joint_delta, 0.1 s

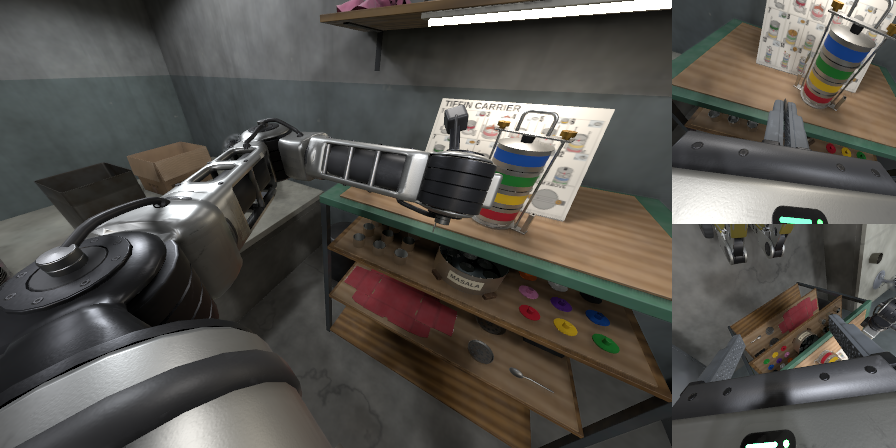R joints 140 88 -83 124 -35 103 -126, 222 -260 1143, 11 52 -85, -13 85 50, 110. L joints 93 47 -86 127 -153 102 91, 515 215 1042, 86 33 -38, 36 -93 0, 4. Torso joints 335. Base. Head 49 35. Camera 98 66 1225, 54 61 -58, 75 -66 0

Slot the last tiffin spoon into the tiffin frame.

R500500500500500500499500 L493482499453484431472496 B500500500 E500500
